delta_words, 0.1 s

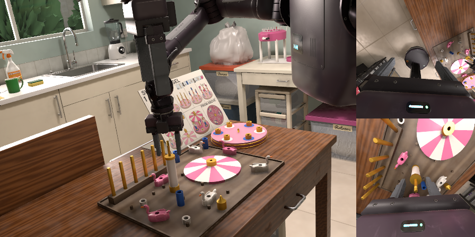R -85 435 1015, 0 100 0, 99 0 -14, 54. L -52 108 541, 0 100 0, -26 0 96, 110. Base. Camera 586, -4 31 95, 99 13 0

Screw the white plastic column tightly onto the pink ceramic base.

R down 22 tipaway 0 L right 0 B500500500
